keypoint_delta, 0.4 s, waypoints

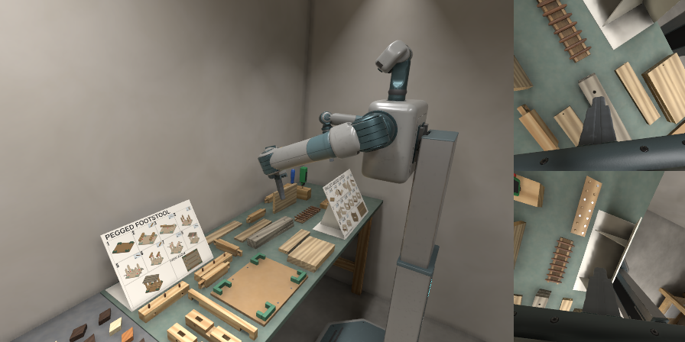R 465 482 1748, 17 96 -23, 88 -25 -40, 0. L 149 640 1520, 25 96 -13, 46 -24 -85, 0. Base. Camera 823, 0 31 95, 100 -1 0

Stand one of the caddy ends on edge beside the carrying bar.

R500499499500500499500500499 L500499499502500496498502504 B403571498
